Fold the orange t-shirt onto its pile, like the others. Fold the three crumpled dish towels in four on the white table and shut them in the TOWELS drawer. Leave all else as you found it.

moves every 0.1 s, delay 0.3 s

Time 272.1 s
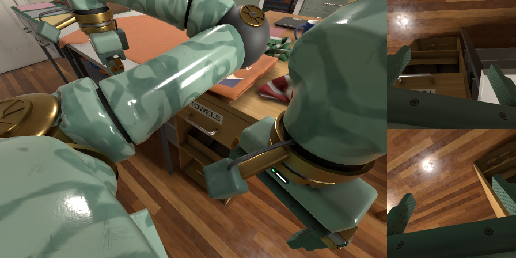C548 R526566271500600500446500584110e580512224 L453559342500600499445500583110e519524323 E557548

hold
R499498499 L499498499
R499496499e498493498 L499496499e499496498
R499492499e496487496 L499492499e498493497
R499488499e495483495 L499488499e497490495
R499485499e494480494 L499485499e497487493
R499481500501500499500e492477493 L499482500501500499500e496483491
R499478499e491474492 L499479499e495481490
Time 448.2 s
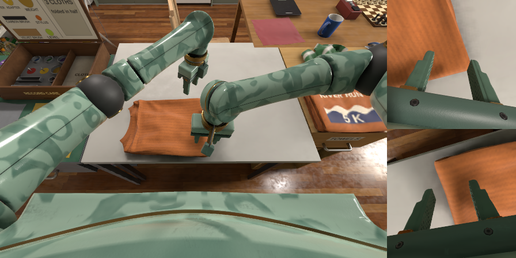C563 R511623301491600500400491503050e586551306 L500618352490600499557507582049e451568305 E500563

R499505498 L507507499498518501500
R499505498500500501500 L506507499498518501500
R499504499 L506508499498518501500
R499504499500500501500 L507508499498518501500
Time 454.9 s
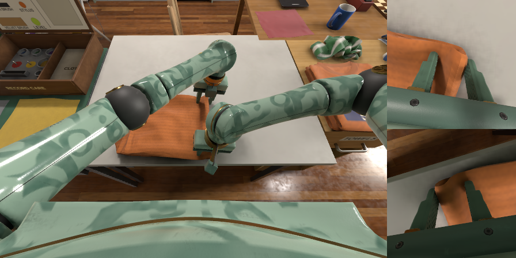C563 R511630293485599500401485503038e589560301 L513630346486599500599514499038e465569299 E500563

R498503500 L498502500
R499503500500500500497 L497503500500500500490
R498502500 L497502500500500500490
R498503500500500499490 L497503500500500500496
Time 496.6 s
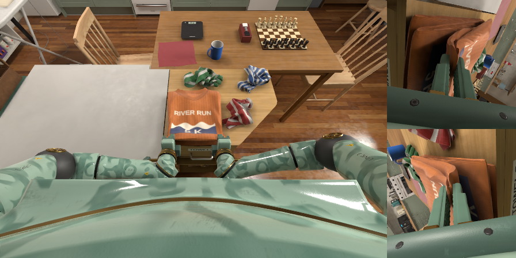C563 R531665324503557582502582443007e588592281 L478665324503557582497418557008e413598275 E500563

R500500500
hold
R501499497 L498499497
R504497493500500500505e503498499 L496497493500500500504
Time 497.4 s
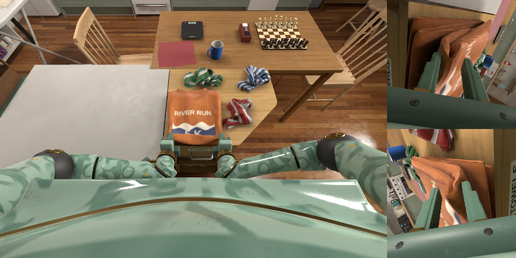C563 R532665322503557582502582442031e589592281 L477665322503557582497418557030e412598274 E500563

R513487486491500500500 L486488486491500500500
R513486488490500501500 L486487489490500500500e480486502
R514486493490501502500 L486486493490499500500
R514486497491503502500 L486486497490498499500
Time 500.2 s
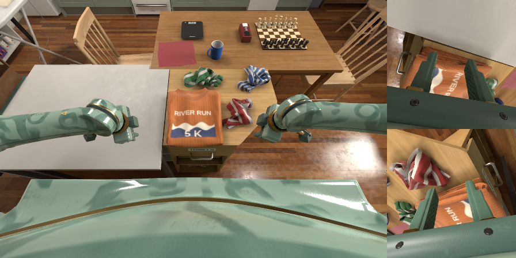C563 R563633317497596527463524410041e625555275 L446632319501594534477467592040e379566276 E500563

R509488512489510511500 L491485505499499500500
R509488513489510511500 L492484505499499499500
R509488512488510511500 L492484505499499499500
R509488512489510512500 L491484505499499500500
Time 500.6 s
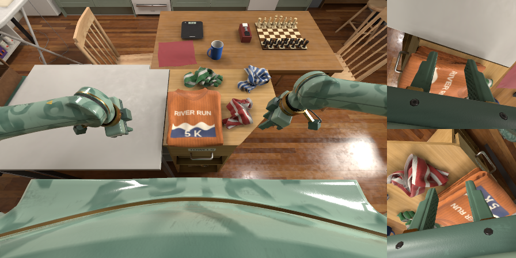C563 R567629323483598513448502415041e627549273 L442626321501595533476469592040e376562275 E500563

R508488511489510512500 L491485505499499500500
R509489511489510511500 L491485505499499500500
R508488512489509511500 L491485505498499500500
R508488512488509511500 L491484505
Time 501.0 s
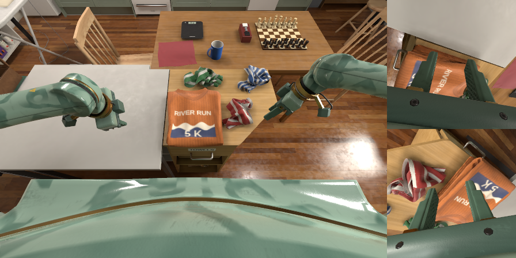C563 R571624328468595501437479425041e628547273 L439619323501595531474470592040e374558274 E500563

R508488512488510512500 L491484505499499499500
R509488511489510512500 L492484505499499499500
R509489511489510511500 L492485505499499500500
R509489511489510511500e493501511 L492484505499499500500
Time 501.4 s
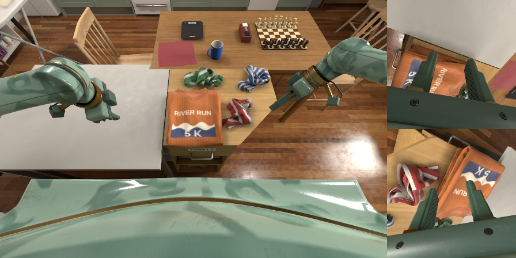C563 R574619333453588491433457440041e627547275 L435613325501596530473472592040e372553273 E500563

R508488512489510512500e492503512 L491484505
R508488512489510511500e492506509 L491485505499499500500
R508488512489510511500e490518508 L491485505499499500500
R508488512489510511500e487530506 L491484505499498500500
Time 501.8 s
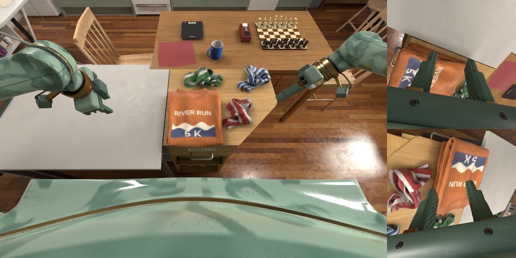C563 R578614338437576485434437458041e624548279 L432606328501596528472473592040e370550272 E500563

R509490510488509512500e482536506 L492484505
R508492508490508510500e482530507 L493487504499499499500
R506494506492507507500e485520506 L494491503
R503496503495504504500e490511504 L496494502
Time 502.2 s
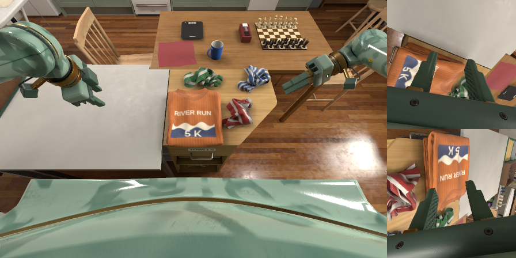C563 R582609344423562485441422479041e620555282 L428600330501596527470475592040e369547272 E500563

hold
hold
hold
R500500500
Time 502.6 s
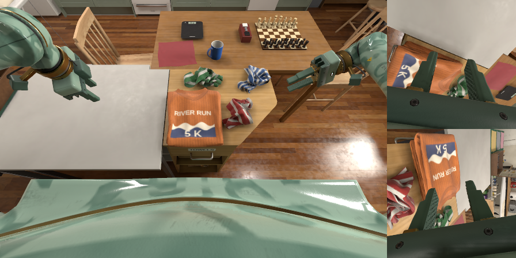C563 R584607346417553485448415491041e614564285 L426597332501597526469476592040e369545271 E500563

R500503500 L500503499
R500508500e500511499 L500508499e500509501
R500515500e501519498 L500515500e500517502
R500520500e503524498 L500520500e500523502
R500522500e502525499 L500523500e500525502
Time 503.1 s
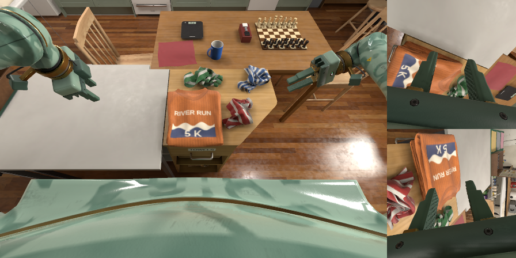C563 R584607346417553485447415491041e614565285 L426597332501597526469476592040e369545271 E500563

R500528499e500527500 L500527500e500527502
R500527499e500525500 L500526500500500500500e500525502
R500522500e502522500 L500522500e500522502
R500520500e503522499 L500520500e499521502
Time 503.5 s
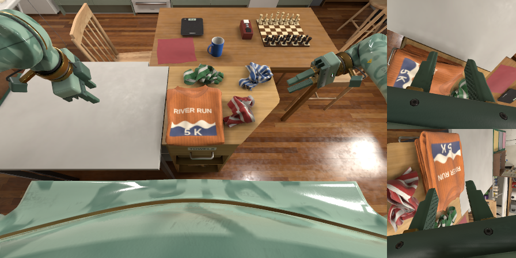C563 R584607344417553485447415491041e614566283 L426597330501597526469476592040e369546270 E500563

R500520500e503522499 L500520499e499521502
R500520500e504522499 L500520499e499521502
R500520500e504522499 L500521499e499522503
R500521499e504523499 L500522500e499522503
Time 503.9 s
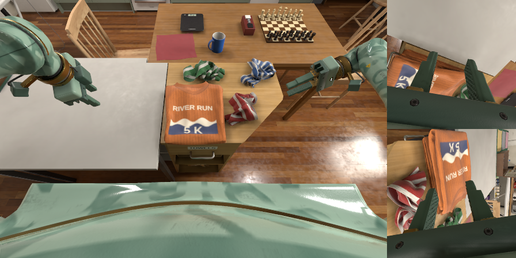C563 R584609342417553485447415491041e615567281 L426599328501597526469476592040e368547269 E500563

R500522499e504523499 L500522500e499522503
R500522500e504523499 L500521500e499522503
R500521500e504523499 L500521499e499523503
R500520500e505522499 L500520500e499522503
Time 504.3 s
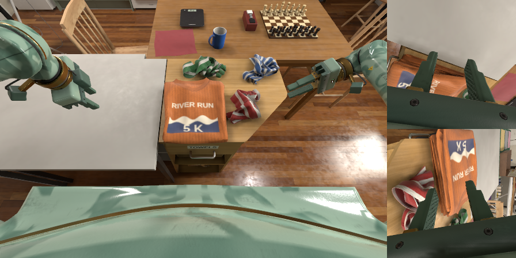C563 R584609340417553485447415491041e616568278 L426599326501597526469476592040e368547267 E500563

R500521499e505523499 L500522499e499523503
R501522500e504523499 L500522499e499523503
R500521500e504522499 L500521500e499522503
R500520499e505521499 L500520500e499521503
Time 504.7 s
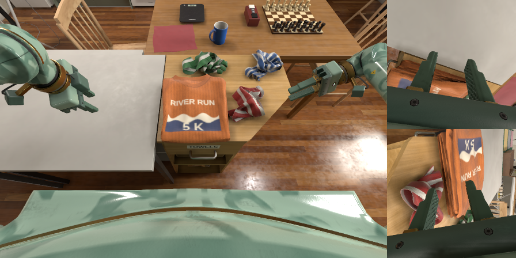C563 R584609337417553485447415491041e618568275 L426598323501597526469476592040e367547265 E500563

R500517499e506520498 L500518499e498520503
R500512500e507518498 L500513499e498518503
R500507500 L500507499e499513502
hold
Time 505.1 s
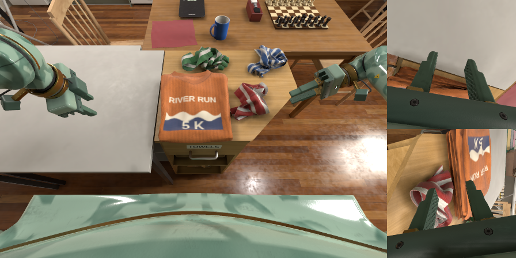C563 R584609333417553485447415491041e620568271 L426598319501597526469476592040e367547262 E500563

R500499499 L500499499
hold
L500501500
hold
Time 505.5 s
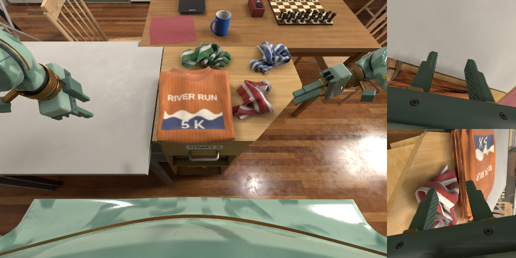C563 R584606331417553485447415491041e622567267 L426595316501597526469476592040e366546260 E500563

R499501501
R496504507
R493508514
R491511521
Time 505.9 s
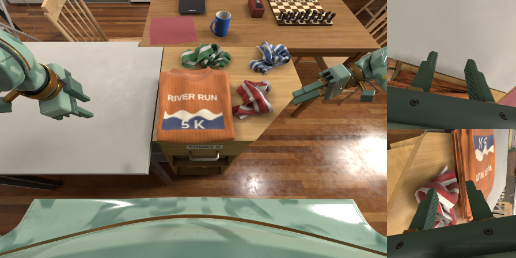C563 R584606331417553485447415491041e622567268 L426596316501597526469476592040e366546260 E500563

R489514525
R488515527501501500500
R489514524e469505529
R491510518500500500500e471501525
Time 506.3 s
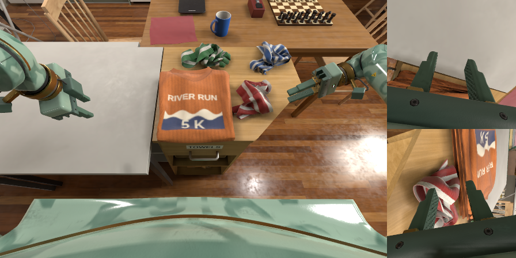C563 R581609336417553485448415491041e617569274 L426596316501597526469476592040e366546260 E500563

R494507511e479499518
R497503505e491499508
hold
hold
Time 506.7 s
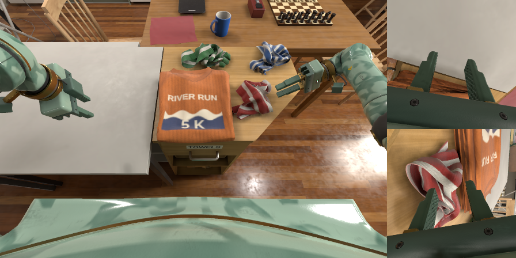C563 R577615346416553486448415491041e605570286 L426596317501597526469476592040e366546260 E500563

R501500500
hold
hold
R498502500
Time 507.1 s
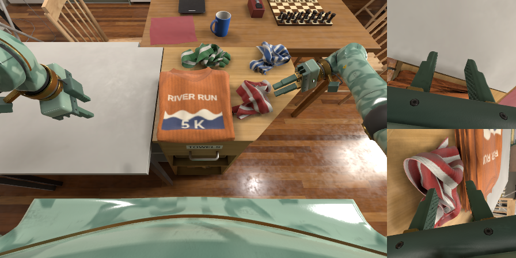C563 R576615348416553486448415491041e602570288 L426596317501597526469476592040e366546260 E500563

R497506500
R495509501
R494510501
R493509501
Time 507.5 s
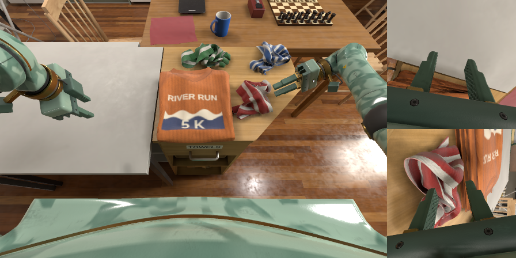C563 R576616348416553486448415491041e602570289 L426596317501597526469476592040e366546260 E500563

R493508500
R493504500
R492502500
R491500500
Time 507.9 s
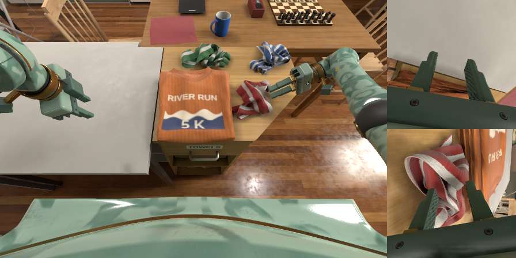C563 R574620349416553486448415491041e599571290 L426596317501597526469476592040e366546260 E500563

R490500499e500509494
R490499498e501510493
R490499498
R490499497
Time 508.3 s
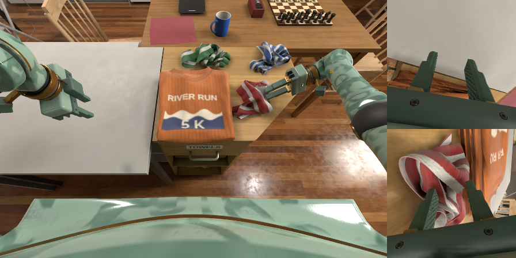C563 R571621349416553486448415491041e599572290 L426596317501597526469476592040e366546260 E500563

R489499497
R491499497
R494499498
R497500498
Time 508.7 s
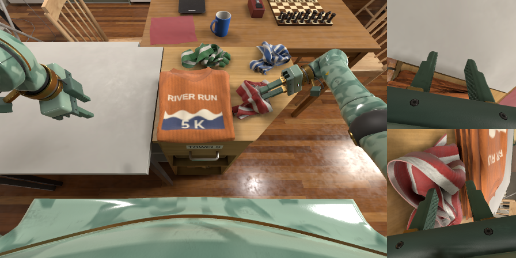C563 R566621348417553486448415491041e599576287 L426596317501597526469476592040e366546260 E500563

hold
R500499500
hold
hold
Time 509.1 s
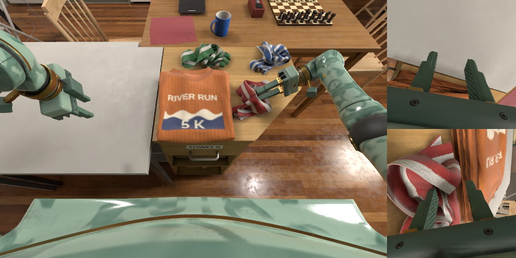C563 R563621347416553486448415491041e600577285 L426596317501597526469476592040e366546260 E500563

hold
R500501501
R500503503
R500503504
R499503504
R498502502
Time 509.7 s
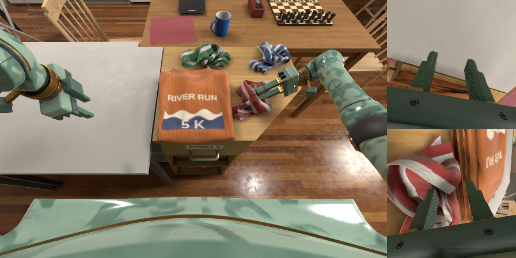C563 R563621348416553486448415491041e599577285 L426596317501597526469476592040e366546260 E500563

R497500501
R495500499
R492499499
R490499498
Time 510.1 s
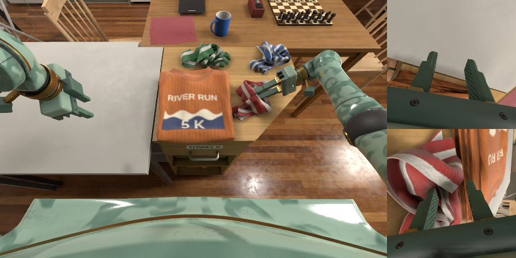C563 R563622349416553486448415491041e597576288 L426596317501597526469476592040e366546260 E500563

R489499497
R490500497
R493500498
hold
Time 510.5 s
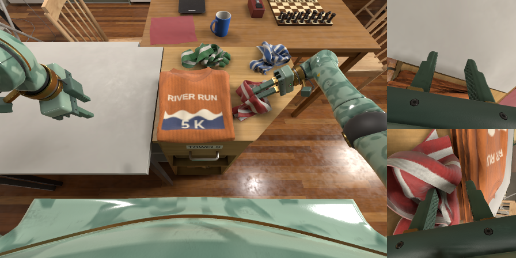C563 R560622349416553486448415491041e597578287 L426596317501597526469476592040e366546260 E500563

R499499499
hold
hold
hold
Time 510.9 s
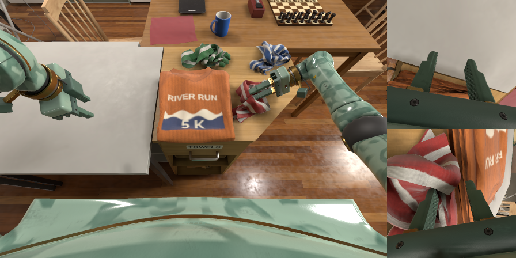C563 R557623348416553486448415491041e597579285 L426596317501597526469476592040e366546260 E500563

R500500499501499498500
R499500498501498495500
R498501498502496492500
R499501498503495490500
R499501497503494489500
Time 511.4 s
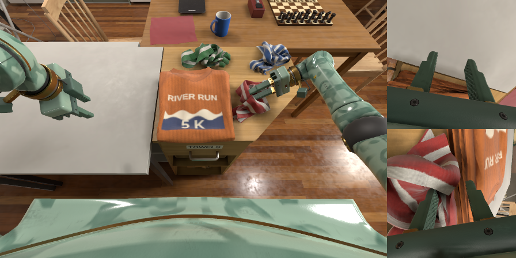C563 R557622348417554486447416490041e597579285 L426596317501597526469476592040e366546260 E500563

R499500497503494489500
R498500498503495489500
R498501498503495489500
R499501497503494489500
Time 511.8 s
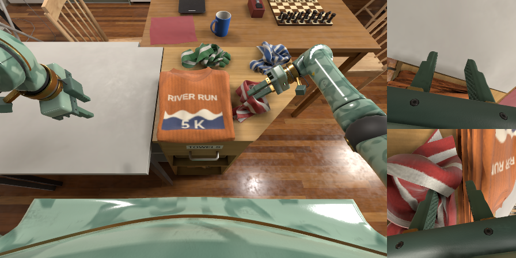C563 R556623347426565482437424483041e599578285 L426596317501597526469476592040e366546260 E500563

R499501497503494489500
R500501498504494490500
R500501498505494490497
R500501499505494490496
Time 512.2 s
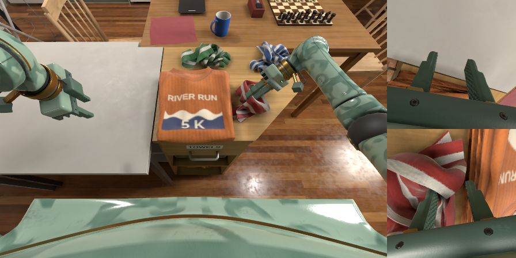C563 R556624346439577480427436475041e599577286 L426596317501597526469476592040e366546260 E500563

R499501498505494490509
R499501498505493491500
R500501498505493491500
R500501499505494490500
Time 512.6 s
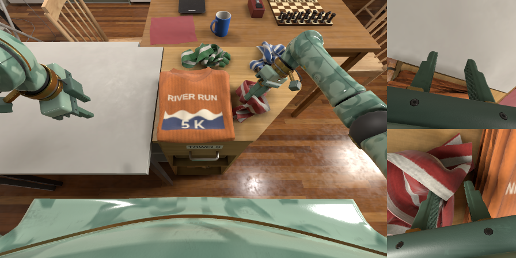C563 R555624346453586480421449465037e599576287 L426596317501597526469476592040e366546260 E500563

R500501499505494490500
R500501499504495493500
R500501499502496495500
R500500499501498497500
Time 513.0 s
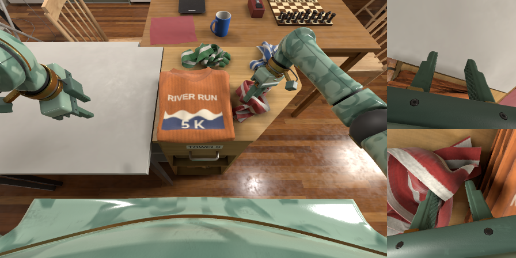C563 R555625345468593483419464454040e599575287 L426596317501597526469476592040e366546260 E500563

hold
hold
hold
R500500499
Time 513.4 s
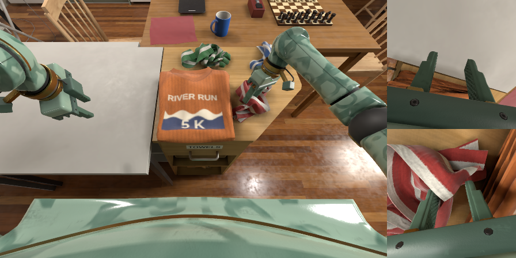C563 R555625345477596485419472448040e598575288 L426596317501597526469476592040e366546260 E500563

R501500498500500500497
R502501497500500500496
R502501497
R502500497
R502499497
R502500497
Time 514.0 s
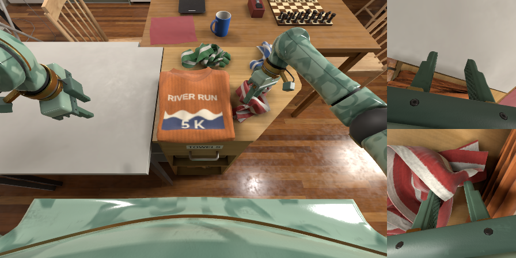C563 R556626344477596485419472448036e599575287 L426596317501597526469476592040e366546260 E500563

R501500497500500500490
R501500497500500500490
R501499498500500500490
R501499499500500500490
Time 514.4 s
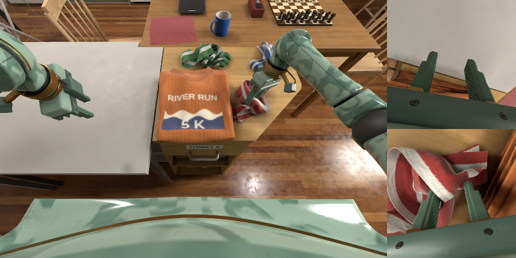C563 R556626343477596485419472448036e600575286 L426596317501597526469476592040e366546260 E500563

R500499499500500500497
R500500499500500500492
R500500499500500500494
hold
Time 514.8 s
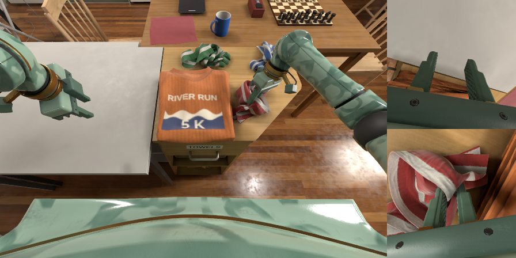C563 R557626343477596485419472448016e601575286 L426596317501597526469476592040e366546260 E500563

R500499500500500500495
hold
hold
hold
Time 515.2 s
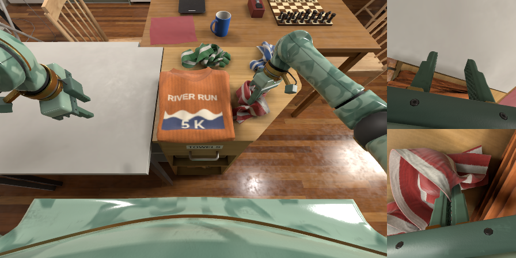C563 R557626342477596485419472448004e601575286 L426596317501597526469476592040e366546260 E500563

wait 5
R502490501500503500500
R503479502500506500500
R504468503501509499500
R505462503501511498500
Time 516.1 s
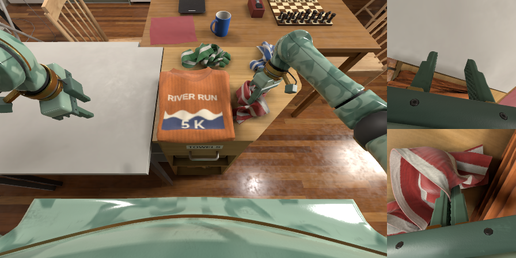C563 R557626342477596485419472448003e601575286 L426596317501597526469476592040e366546260 E500563

R505458502500513498500
R504458501501512499500
R502460500504508498500e509482501
R500460499508503496500
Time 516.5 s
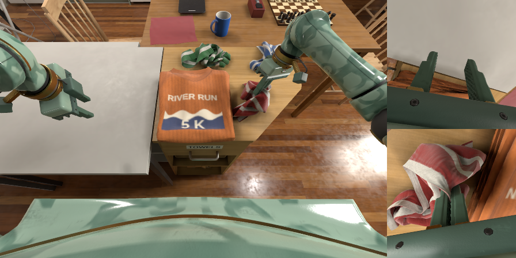C563 R559612344477597490412475460003e605569287 L426596317501597526469476592040e366546260 E500563

R500461498511500494500
R500462497513498493500
R500462495514497493500
R500462494514496493500
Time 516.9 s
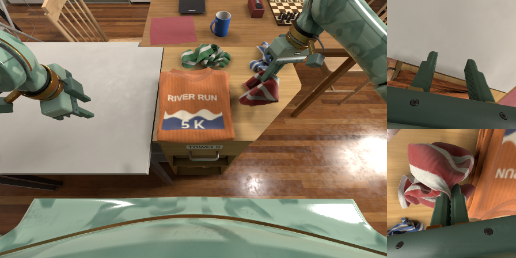C563 R559595344481598500407482467003e610561287 L426596317501597526469476592040e366546260 E500563

R500463492513497493500
R500464491513497492500e506483500
R500465490514497492500
R500466490513497493500
